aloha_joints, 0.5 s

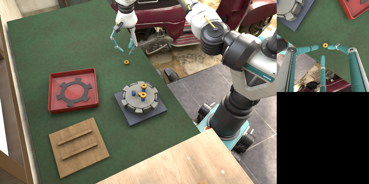R joints 86 116 -48 116 -71 105 -74, 319 -491 103, 1 1 -100, -18 -98 -1, 35, tips 0 -24 200, 21 12 199, -21 12 199. Torso joints 136. Camera 817 47 787, -43 -40 -81, -70 72 2
[1.501, 2.031, -0.839, 2.028, -1.242, 1.827, -1.292, 0.20, 0.000, -0.024, 0.200, 0.021, 0.012, 0.199, -0.021, 0.012, 0.199, 0.136]

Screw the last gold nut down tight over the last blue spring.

[1.587, 2.072, -1.055, 2.072, -1.327, 1.719, -1.903, 0.20, 0.000, -0.024, 0.200, 0.021, 0.012, 0.199, -0.021, 0.012, 0.199, 0.136]
